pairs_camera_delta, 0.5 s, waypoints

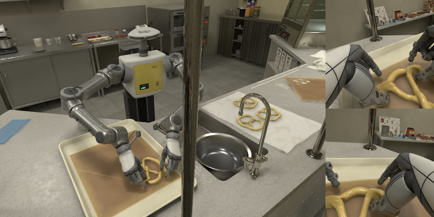R -81 313 953, 50 80 34, 7 35 -93, 25, tips 14 21 134, 16 78 136, 7 47 80, -11 43 71. L 5 284 998, -36 92 17, -37 -31 87, 26, tips 14 -20 134, 16 -78 135, 7 -47 80, -11 -43 71. Base. Camera 1670, -3 -87 -49

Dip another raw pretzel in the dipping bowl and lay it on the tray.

R: position x=-9 y=-94 z=+9 rotation rx=+0.1 ry=+0.0 rz=+0.3 grip=-2 thumb thumb_x=+1 thumb_y=+2 thumb_z=+0 index index_x=+0 index_y=+0 index_z=+0 middle middle_x=+0 middle_y=+0 middle_z=-1 | L: position x=+5 y=-99 z=+16 rotation rx=+0.0 ry=+0.0 rz=+0.1 grip=-3 thumb thumb_x=+1 thumb_y=-3 thumb_z=+0 index index_x=+0 index_y=+0 index_z=+1 middle middle_x=+0 middle_y=+0 middle_z=+0 ring ring_x=+0 ring_y=+0 ring_z=+0 | base forward=+0 left=+0 turn_left=+0.0
